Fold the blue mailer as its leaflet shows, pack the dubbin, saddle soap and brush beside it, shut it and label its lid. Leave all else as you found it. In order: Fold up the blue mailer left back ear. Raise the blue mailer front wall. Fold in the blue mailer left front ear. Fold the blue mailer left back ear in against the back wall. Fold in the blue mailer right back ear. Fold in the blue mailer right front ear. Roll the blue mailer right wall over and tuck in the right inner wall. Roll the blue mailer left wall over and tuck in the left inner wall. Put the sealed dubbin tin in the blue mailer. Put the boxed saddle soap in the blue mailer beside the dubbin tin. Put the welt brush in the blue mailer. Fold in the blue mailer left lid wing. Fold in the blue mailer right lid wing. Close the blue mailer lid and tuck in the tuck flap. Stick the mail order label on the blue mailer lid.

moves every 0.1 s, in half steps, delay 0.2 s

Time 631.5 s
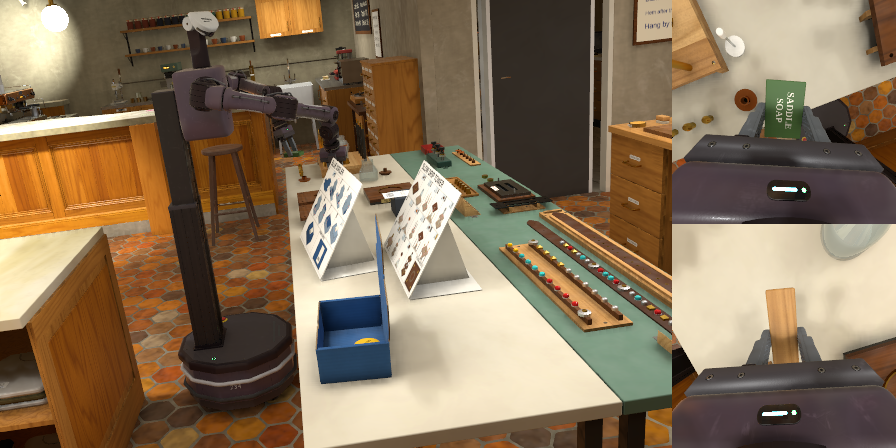C517 R484650909505596527598500481037e444562828 L437631954528595489465499406051e373547999

R455478412502528501500e473496409
R455480412502528501500
R454480414502528501500
R455480412500528500500
R456478410500528500500
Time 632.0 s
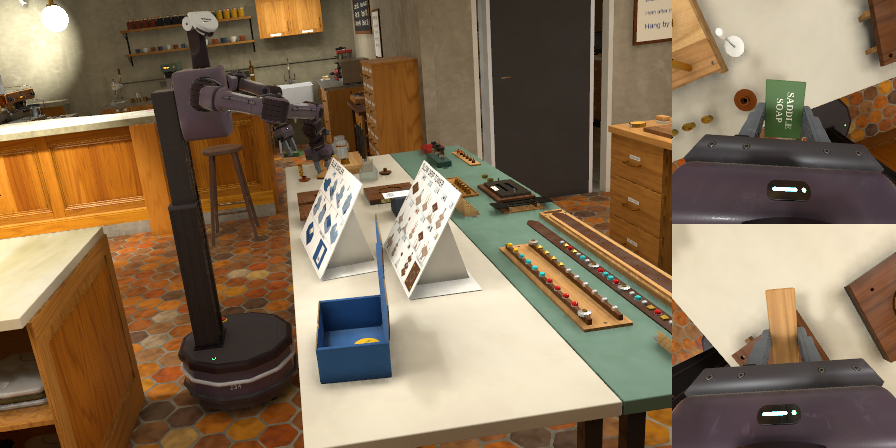C517 R472643886514596526589499455037e437560800 L437631954528595489465499406051e373546999

R455478412500530500500
R455480412500530500500
R455480412502528501500
R457480413502528501500
R457480413500528500500
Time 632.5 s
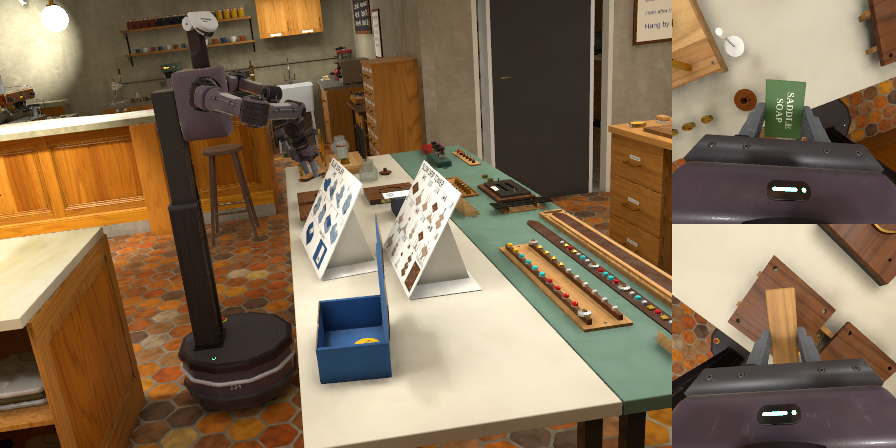C517 R459637862521596521573499432037e421557778 L437631954528595489465499406051e373547999

R455480412500528500500 L498498499
R455480412501528498500
R468484436501522498500
R484492472
hold
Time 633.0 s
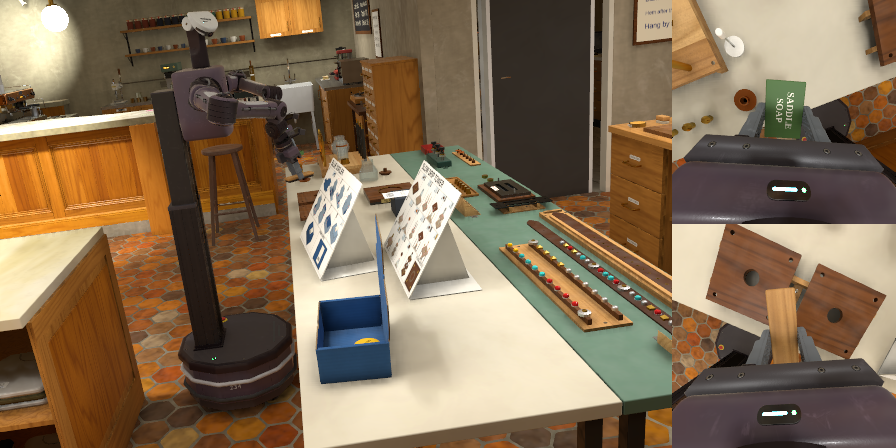C517 R447632838526595516553500415037e396550762 L437631954528595489465499406051e373547999

hold
hold
hold
hold
R498500499
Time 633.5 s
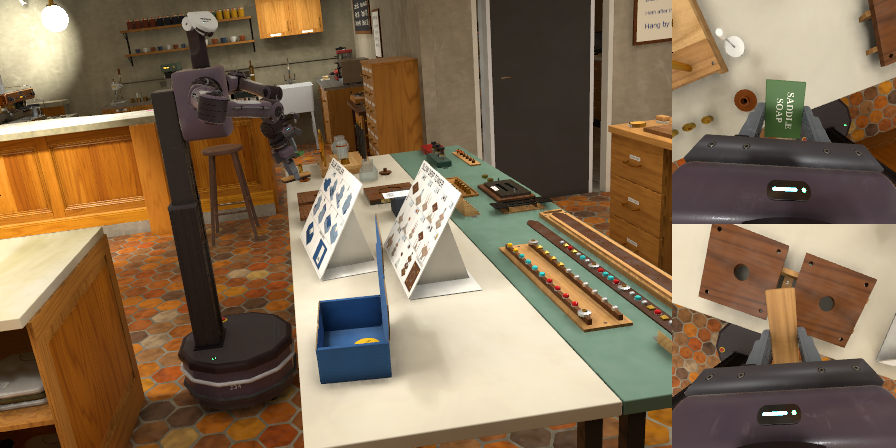C517 R446631835527595515549500413037e392549760 L437631954528595489465499406051e373547999

hold
hold
hold
hold
hold
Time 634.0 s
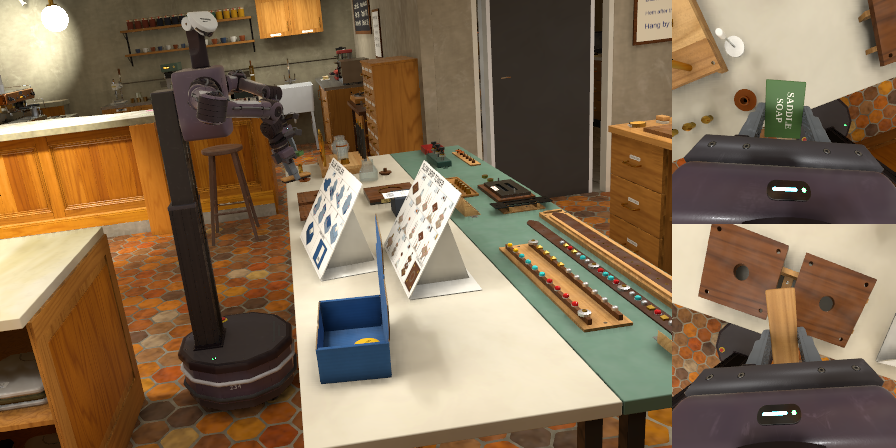C517 R446631834527595515549500413037e392549761 L437631954528595489465500406051e373547999

B500497500
B499492500
B499486500
B498480500
B498474500
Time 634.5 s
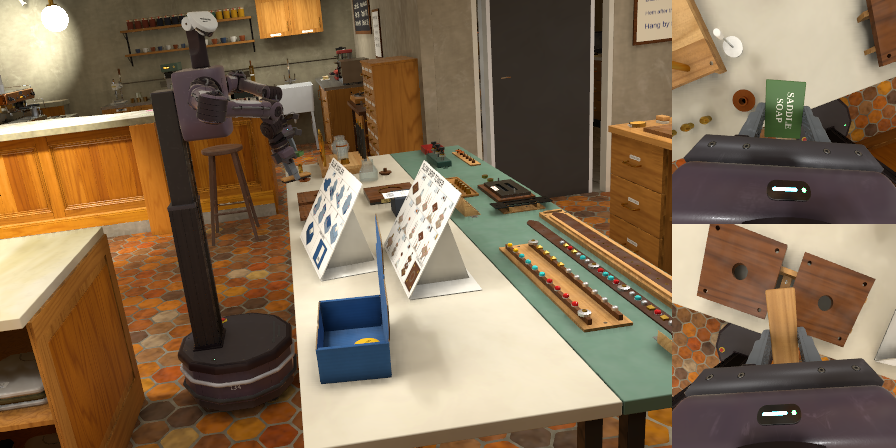C517 R446631833527595515549500413037e392549759 L437631952528595488465499406051e373547999

B497469500
B497465500
B496460500
B496455500
B496452500
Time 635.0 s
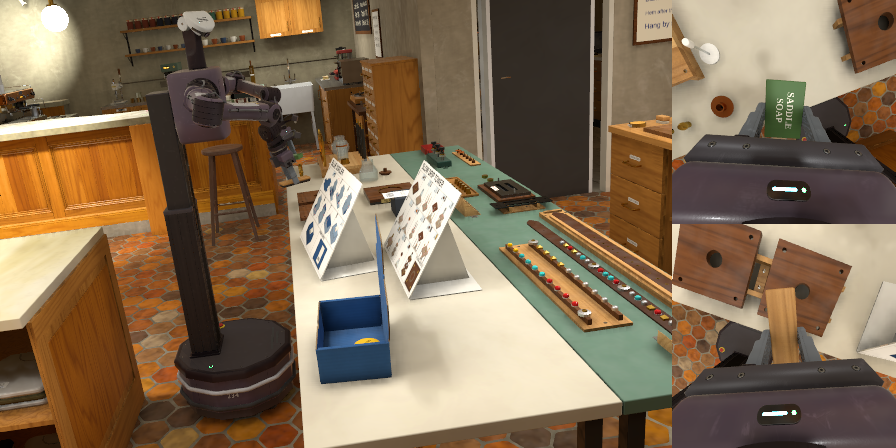C517 R446631816527595515549500413037e392549744 L436631935528595489465499406051e373547999

B495448500
B495444499
B495441500
B495439500
B494437500
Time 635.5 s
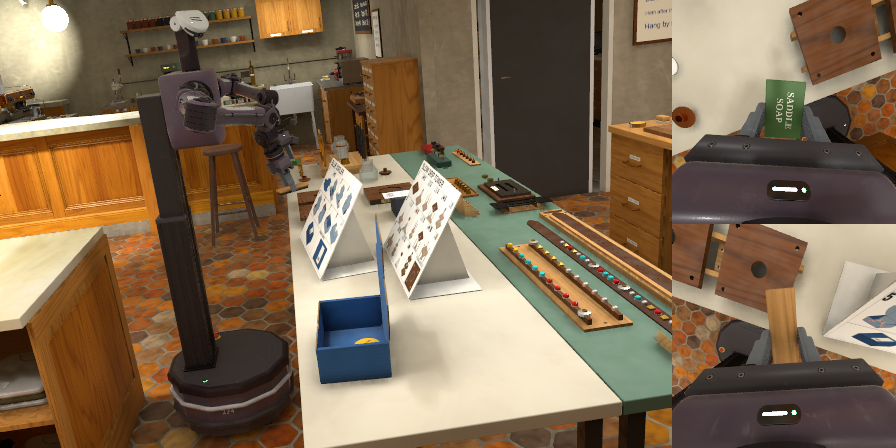C517 R445631788527595515549500413037e391549717 L436631907528595489465499407051e373547975

B494436499
B494435500
B494433500
B493433500
B493433500
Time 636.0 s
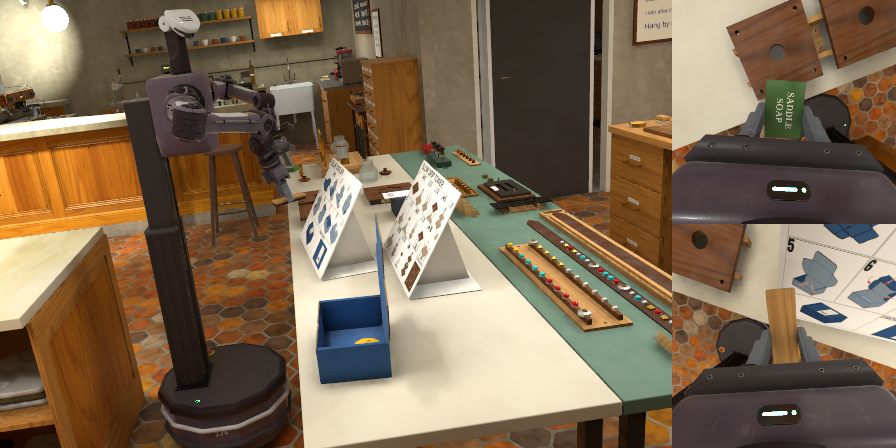C517 R445631748527595515549500413037e391549674 L435631868528595489465499406051e372547933

B494434500
B495435500
B495437499
B494439500
B494442500
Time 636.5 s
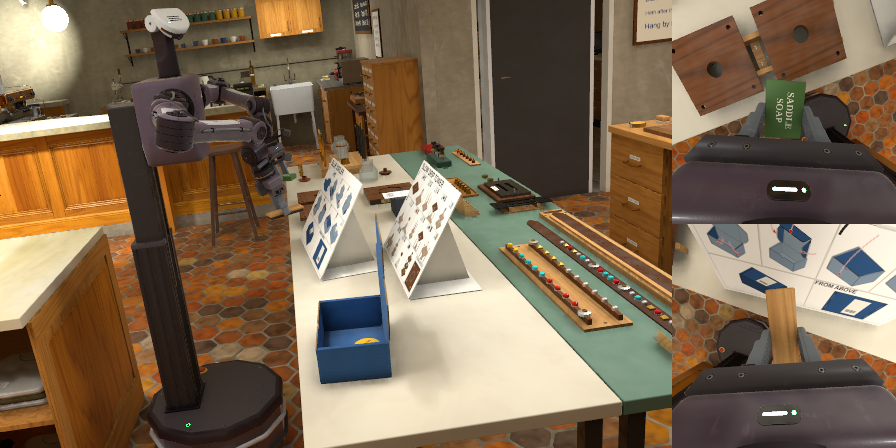C517 R444631715527595515549500413037e390549645 L435631834528595489465500407051e372547903

B495445500
B496448500
B496451500
B496456500
B496461500
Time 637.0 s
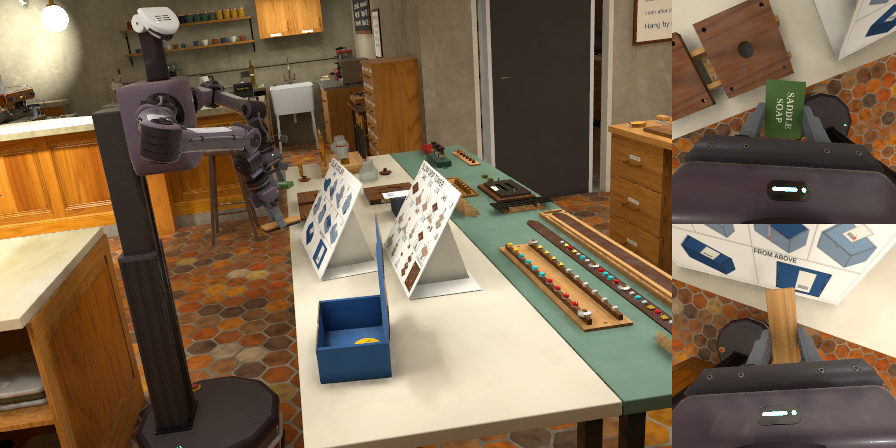C517 R443631684527595515549500413037e390549613 L434630803528595489465500407051e371547872

B497465500
B497470499
B498475500
B498480500
B499486500
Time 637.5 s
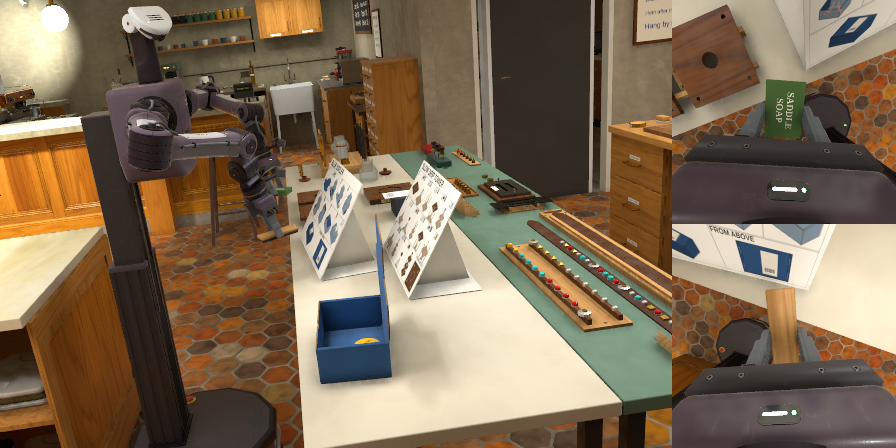C517 R443631664527595515549500413037e389549592 L434631783528595489464500407051e371547851

B499492500
B500497500
B500496500
B501491499
B502484499
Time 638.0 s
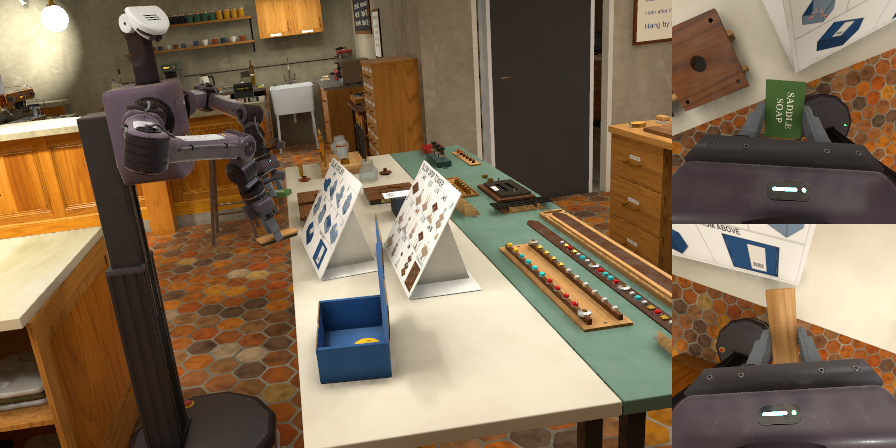C517 R443631659527595515549500413037e389549585 L434631778528595489464500407051e371547844

B503478498
B504472498
B504467497
B505462497
B506457497
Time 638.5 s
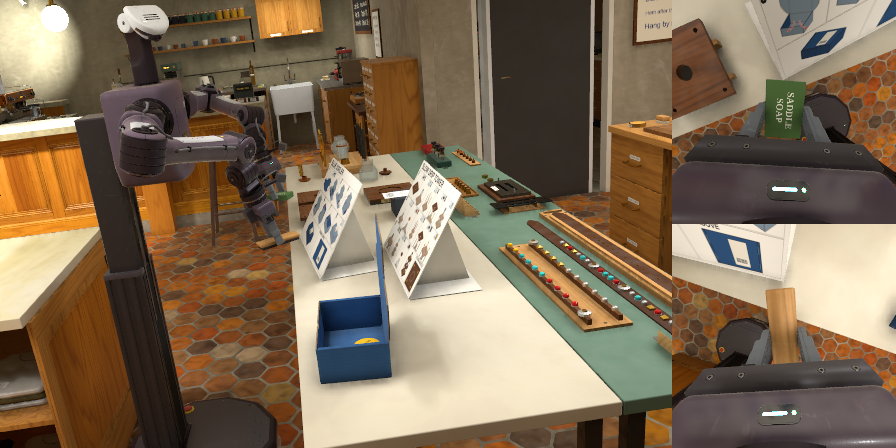C517 R445631647527595515548500412037e390549576 L437631767528595488464499407051e374547834

B506452496
B506448496
B507445495
B508442495
B508439495
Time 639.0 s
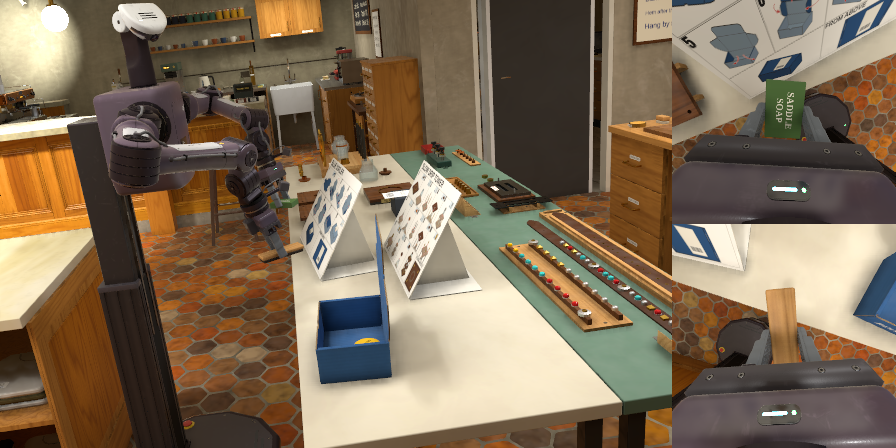C517 R449631618527595514547500412037e394549545 L443631737528595488462499407051e382547804

B508436495
B508435495
B508434495
B508434495
B508434495
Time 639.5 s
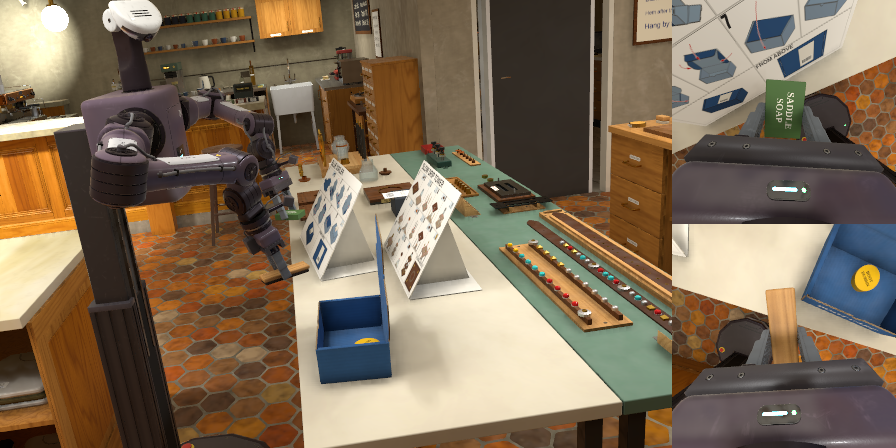C517 R454631585528595514545500411037e397549517 L450631704528595488461499408051e388547776

B508435495
B508436495
B508438495
B508441495
B508444495
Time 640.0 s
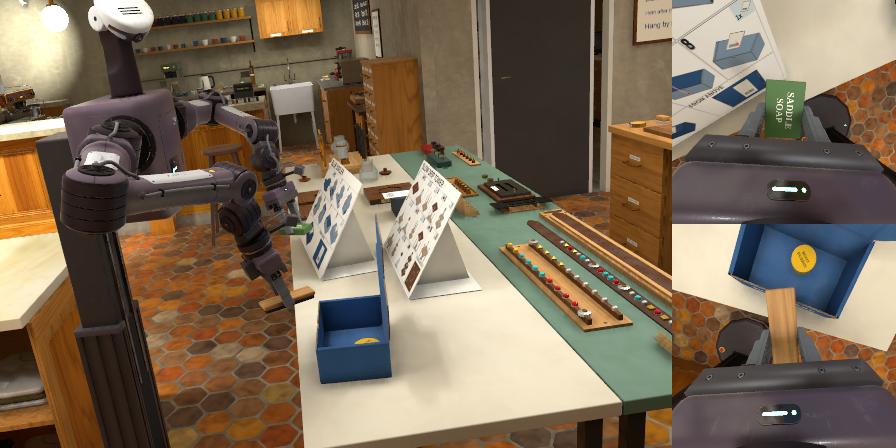C517 R458631547528595513543500410037e400549480 L456631666528595487459500409051e396547739

B507447496
B506451496
B505455496
B505460497
B504465497
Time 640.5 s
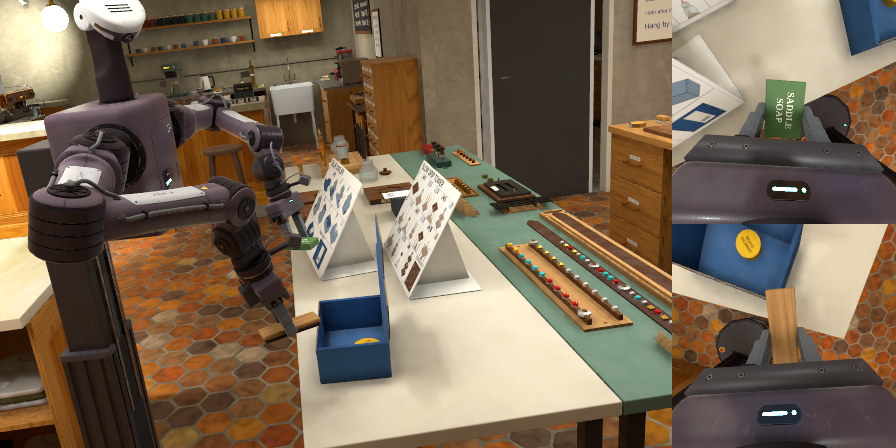C517 R461631516528595513542500409037e402549449 L462631635527595487457500410051e403547708

B504471498
B503477498
B503482499
B502488499
hold
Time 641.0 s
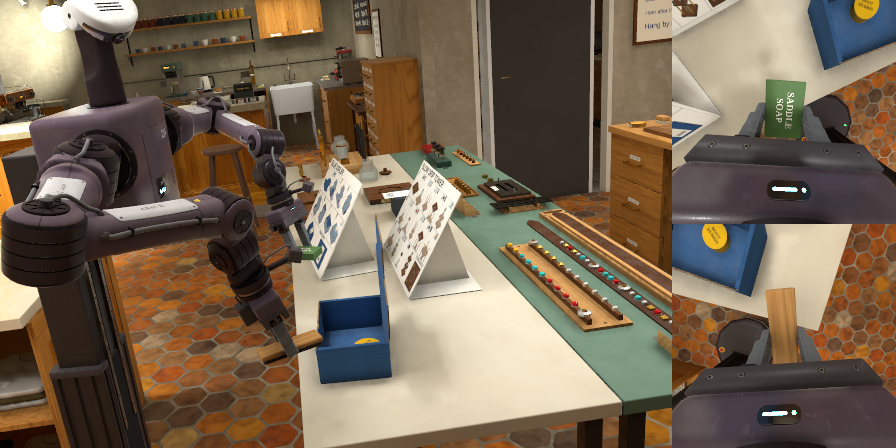C517 R463631498528595513541500409037e403549431 L464631618527595487457500410051e406547690

hold
hold
hold
hold
hold
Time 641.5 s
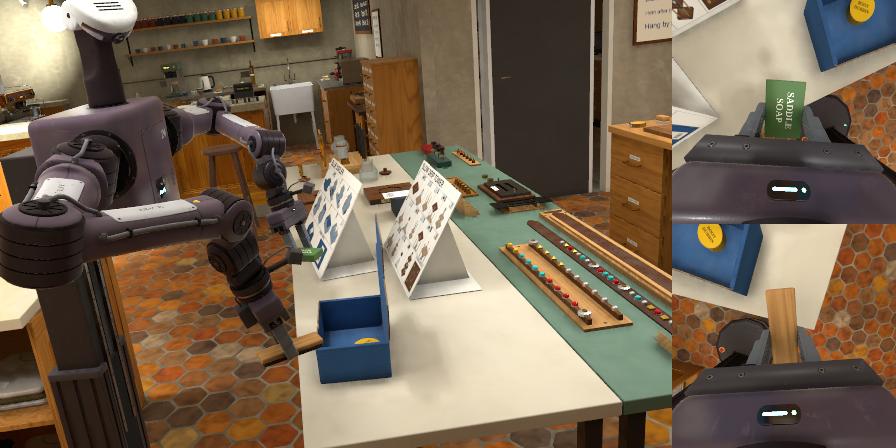C517 R463631497528595512541500409037e403549428 L464631616527595486457499410051e407547687

hold
hold
hold
L515506467500492500500
L534516432500484500500
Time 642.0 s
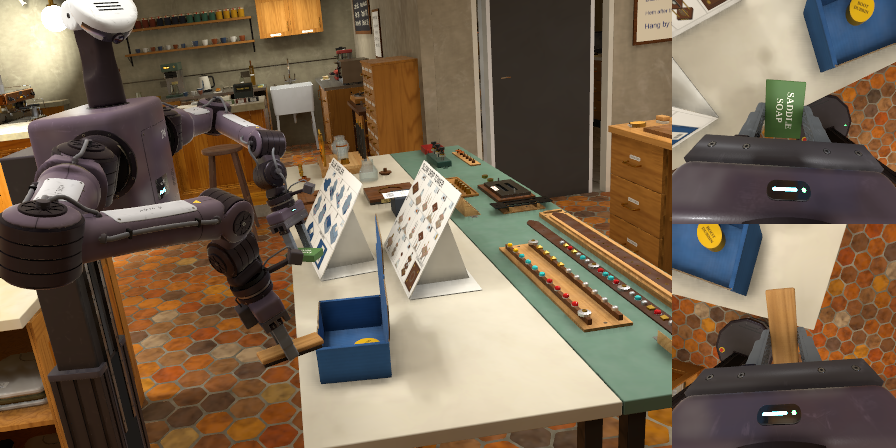C517 R463631496528595513541500409037e403549428 L465631616527595486456500410051e407547687

L545520415501480503500
L545518415501480503500
L541516417502480501500
L538516418500480500500e597516418
L537516420500480500500e586514409
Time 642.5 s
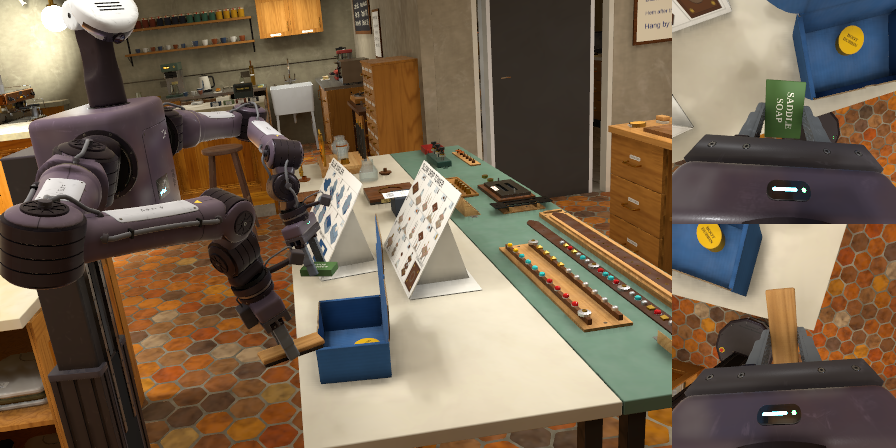C517 R464631496528595513541500409037e403549428 L475635597527596491471500404051e432552675

L539516421500482500500e572516408
L542518420500482500500e562516406
L539522425500482500500
L523544455500488500500
L506568487
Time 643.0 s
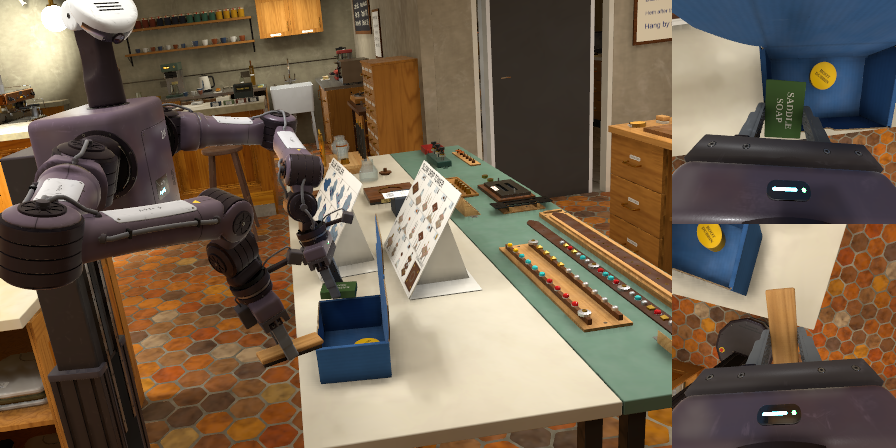C517 R463631496528595513541500409037e403549428 L486641575528596497489500401051e454556650

L495580504
L496578507
L497564505e495526492
L497548501e498516492
L500528500
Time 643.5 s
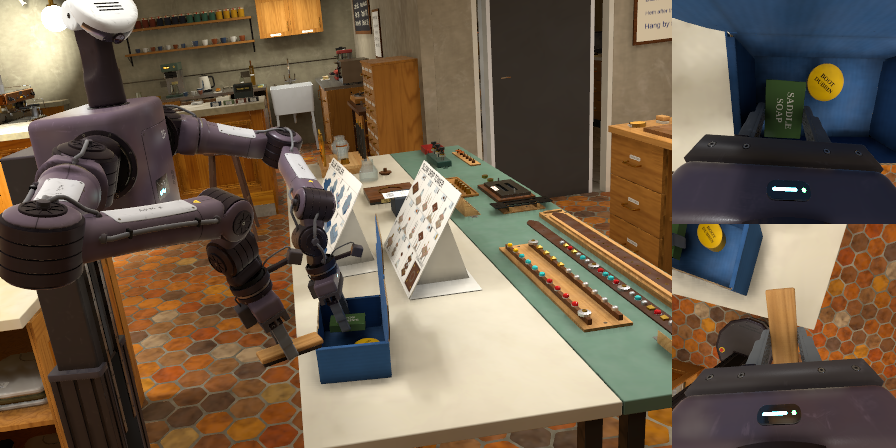C517 R463631496528595513541500409037e403549428 L488660571528596498493500400051e456566641

L497516501500500500510
L496506502500500500507
hold
hold
hold
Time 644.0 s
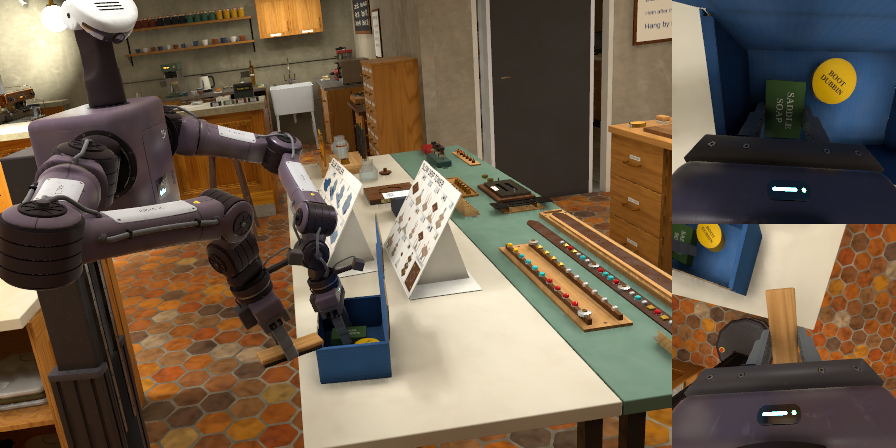C517 R463631496528595513541500409037e403549428 L488666571528596498493500400053e455569640

hold
L499494502
L498470503
R500500507500502500500 L496442502
R519506535500508500500 L497428501
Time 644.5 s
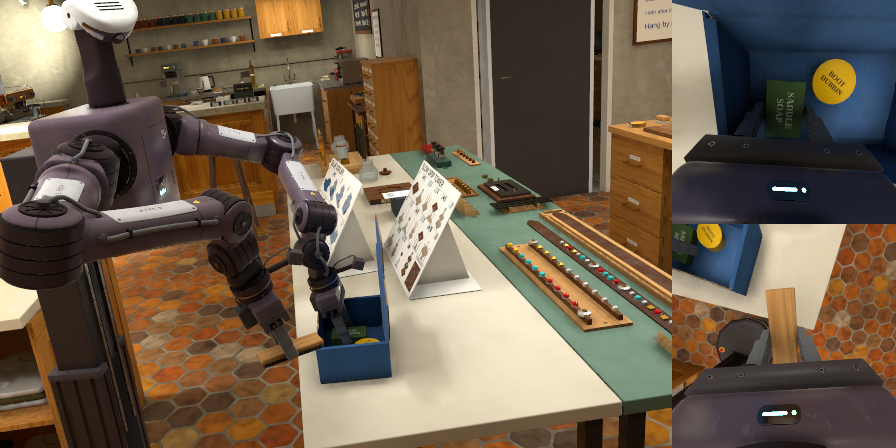C517 R463631496528595513541500409037e403549428 L488665571528596498493500400058e455569640

R539514566499516502500 L499426502e509464508
R551516582499520502500 L501428503e509462508
R551516582499520502500 L502432508500504500495e503466514
R547516580499520502500 L498448534495524497500e477472554
R544516581500520500500e597516583 L496466561491544492500e441476605
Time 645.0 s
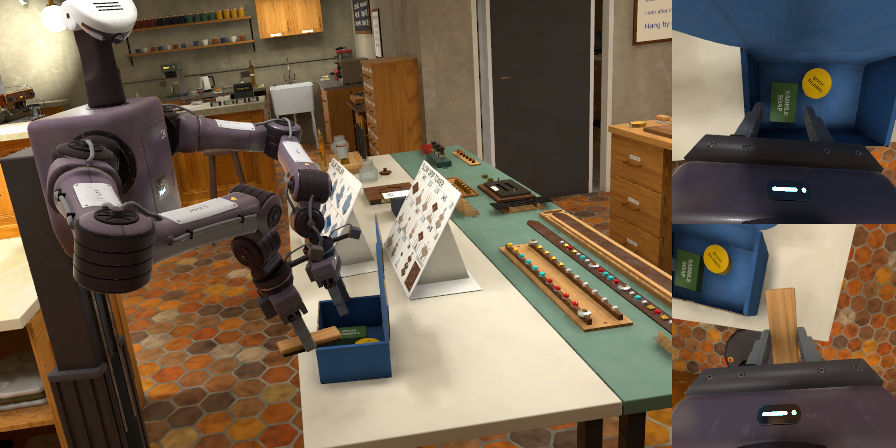C517 R472634510528595509530500404037e421555435 L488646571528596498492500400058e457560643

R544514585500518500500e590502587 L494476576489554491500e419478617
R545514584497518501500e576508591 L494478579489556491500e411478608
R547516580499520502500e561524593 L498478576489556491495e406478590
R545522572502518501500 L500478573487556490500e407482572
R526544542500512500500 L500478570489556491495e416482557
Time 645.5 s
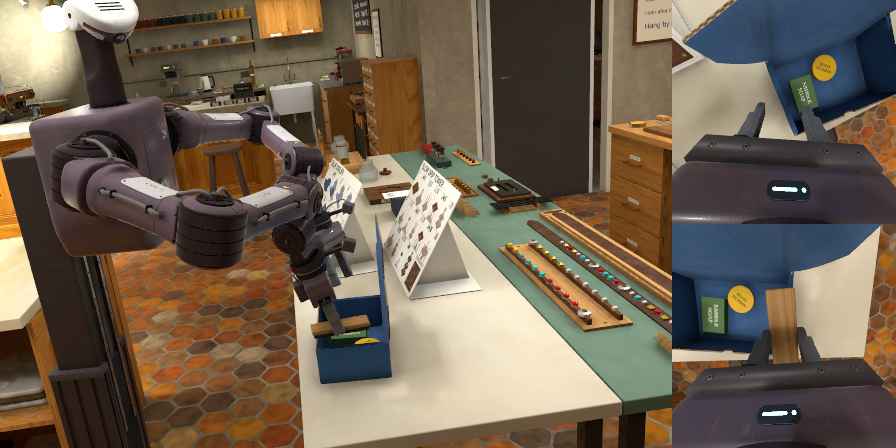C517 R486639532528596503512499401037e447559457 L488637588529593477451494413048e441553667

R507568511 L501478568490556489500e435480538
R498580496 L515476560490556489495e463488519
R497580493 L532476548489556491500e495492501
R498564496 L553478525489556491495
R498548499 L568482504489556491500
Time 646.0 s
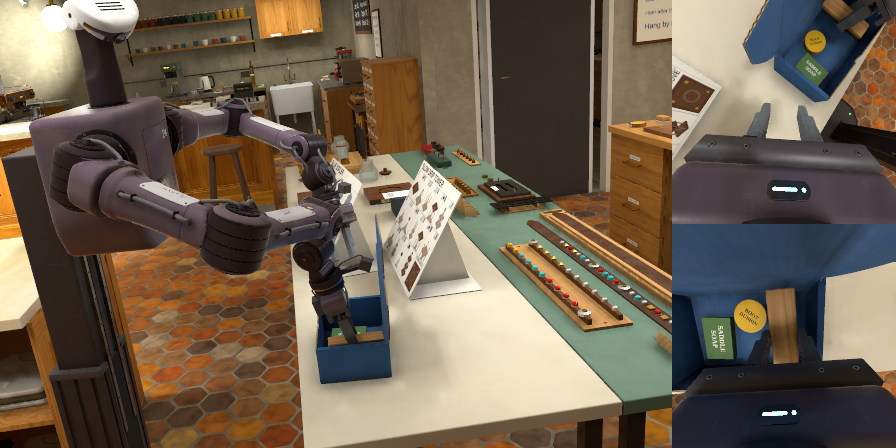C517 R491656539527596500504499400037e452568470 L491631607519587454413493451038e421548682

R499530497 L572486490489556491497
R498516496501500498510 L567486487492552490500
R498504496501500498507 L538488491495532492500
R495500497 L509492496
hold
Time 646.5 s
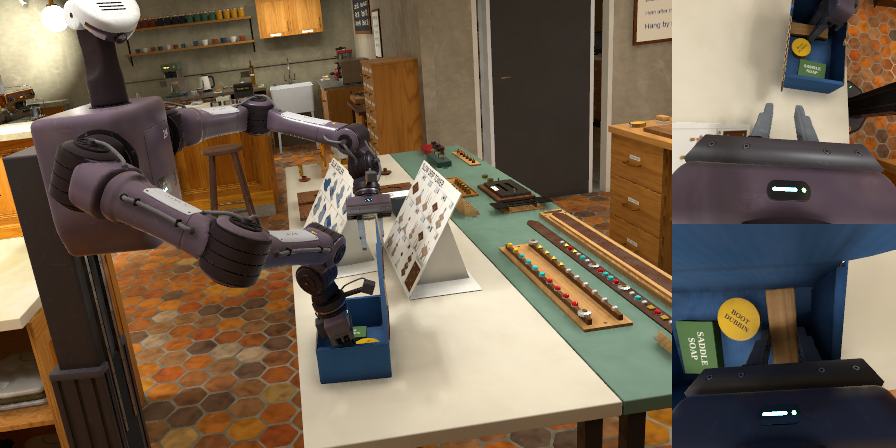C517 R492666539528596501504499400037e451573471 L509627607499581441400498499030e438547671

L496498500500500500500
hold
R501496498
R499470497
R497442498 L497498498
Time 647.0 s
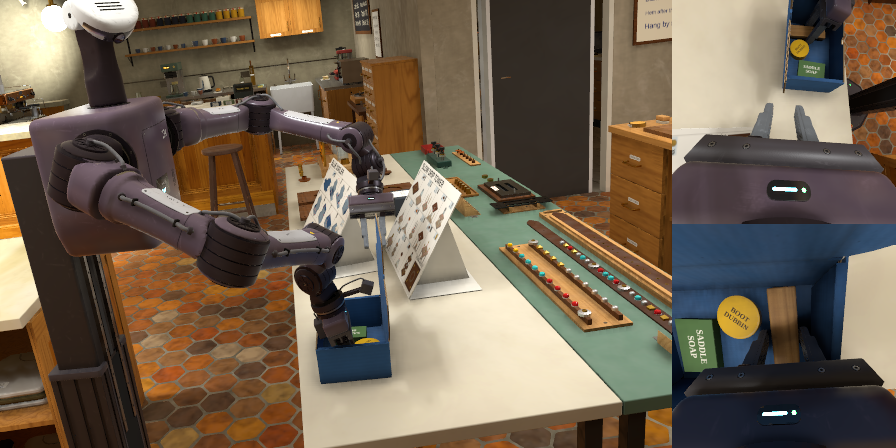C517 R491666539528596501504499400044e450573471 L509627607498581441400498501030e440547669

R497428498
R497426498e511468497
R498424499e513464498
R499426497503496499495e509458489
R499434486513482489500e480462441
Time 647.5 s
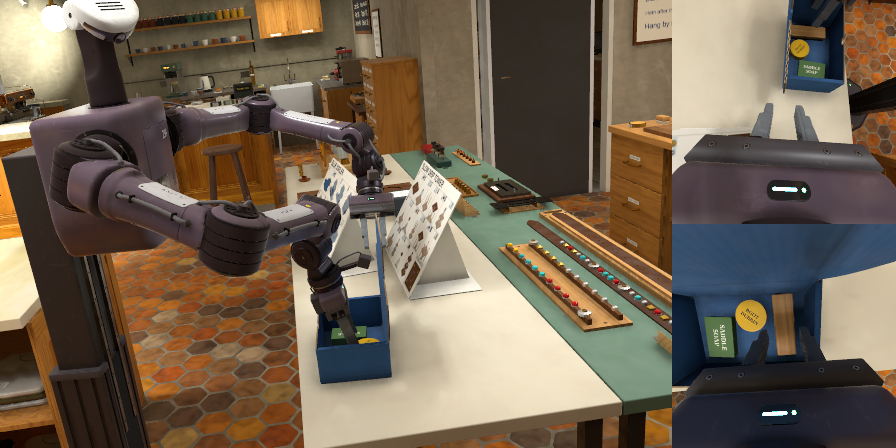C517 R491649539528596501504500400044e452568469 L509627607498581441400498501030e440546669

R499440471525466478500
R495442462530458474500
R494442464533456473495
R495442466532456470500
R498440468532456470496
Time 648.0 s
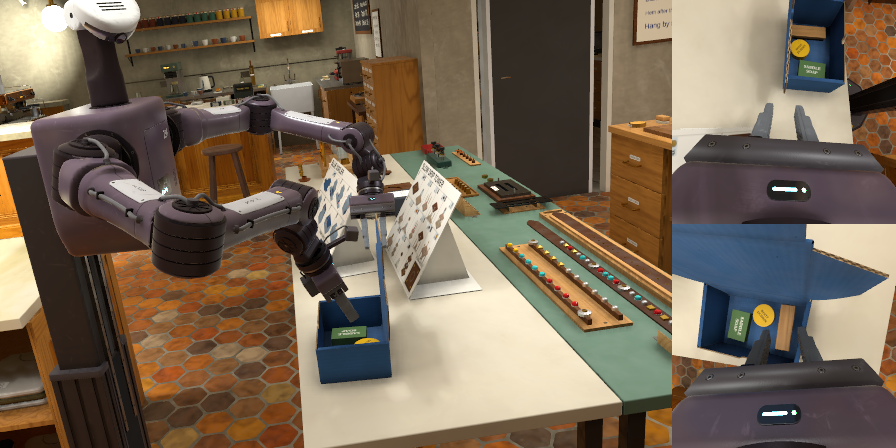C517 R491632534539588526531515406034e440559449 L509627607498581441400498501030e440547669

R500442469532456470500
R500442469532456470500
R501440468532456470500
R503442469531456472500
R516448477531456472500
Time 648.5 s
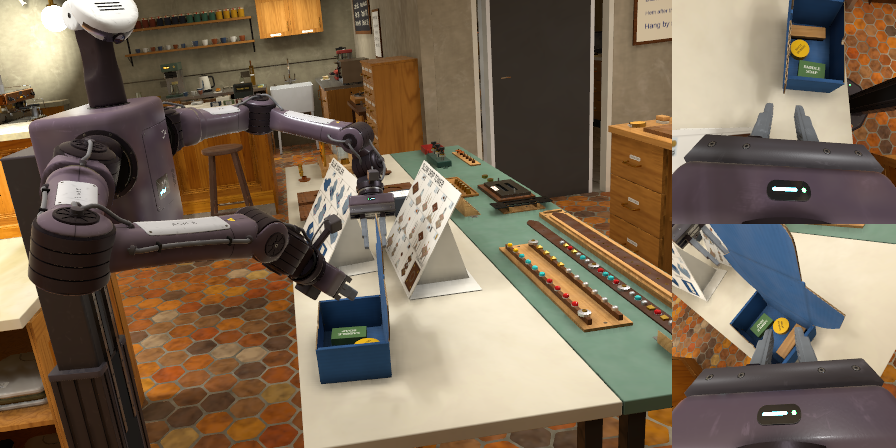C517 R491616525541563566570524433030e410553430 L509627607498581441400498501030e440547669

R532456486533456473500
R547470503533456473500
R557482514531456472500e593532540
R559488519531456472500
R555488517530460474500
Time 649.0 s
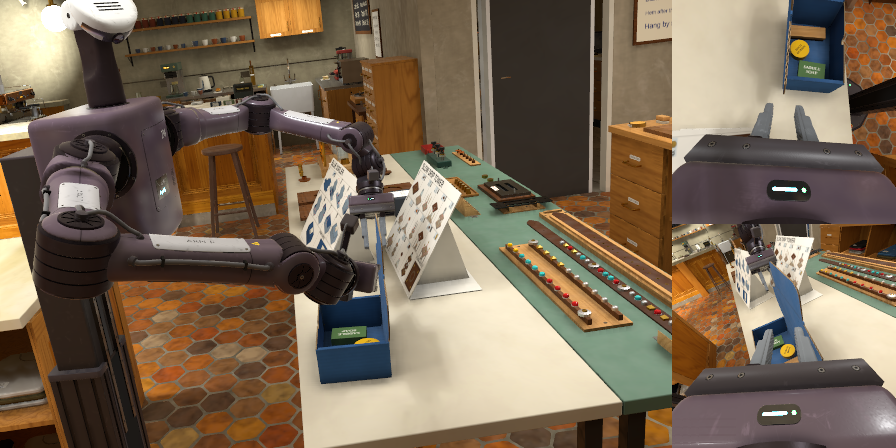C517 R500605521520530593596515475030e411554430 L509627607498581441400498501030e440547669

R530492511519476484500
hold
hold
hold
R498500499
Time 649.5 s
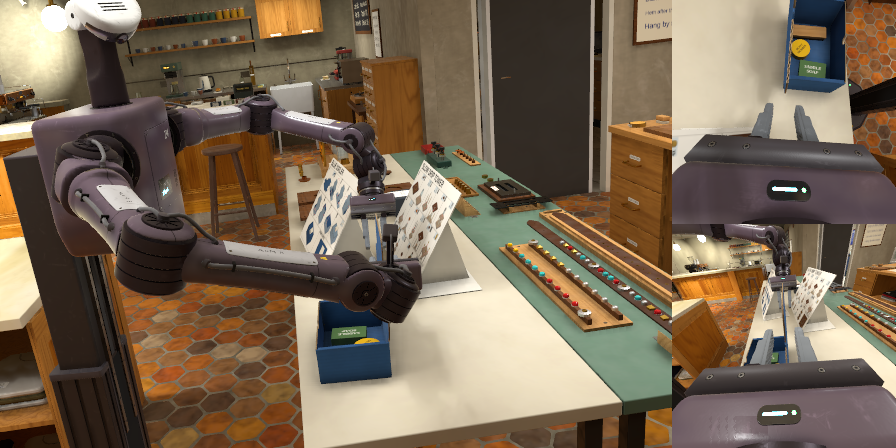C517 R509603524500512599600502500030e430560441 L509627607498581441400498501030e440547669

hold
L502502501
L502502501
hold
L497498498
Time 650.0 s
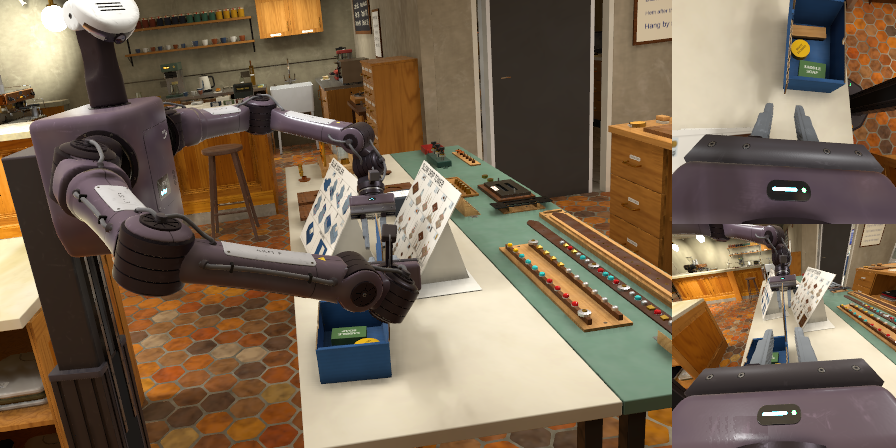C517 R509604523501512599600502499030e430560441 L510627607498581441400498501030e440547669

hold
hold
R498502527 L495514474
R497506555499500502482 L492528448500500500482
R497506555 L492526451
